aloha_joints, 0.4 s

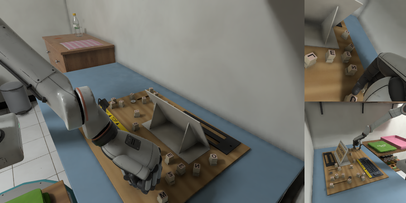R joints 55 23 104 22 21 -43, 475 -503 42, 0 0 -100, 75 -66 0, 16, tips 21 40 176, 21 93 178, 9 61 105, -14 57 94, -30 55 85. Torso joints 424. Base. Camera 295 -806 511, 51 71 -49, 81 -58 0
[0.961, 0.408, 1.819, 0.386, 0.369, -0.745, 0.11, 0.021, 0.040, 0.176, 0.021, 0.093, 0.178, 0.009, 0.061, 0.105, -0.014, 0.057, 0.094, -0.030, 0.055, 0.085, 0.424, 0.000, 0.000, 0.000]

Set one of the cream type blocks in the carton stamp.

[0.961, 0.402, 1.820, 0.379, 0.374, -0.740, 0.05, 0.021, 0.046, 0.176, 0.022, 0.085, 0.178, 0.009, 0.062, 0.106, -0.014, 0.057, 0.094, -0.030, 0.055, 0.085, 0.424, 0.000, 0.000, 0.000]
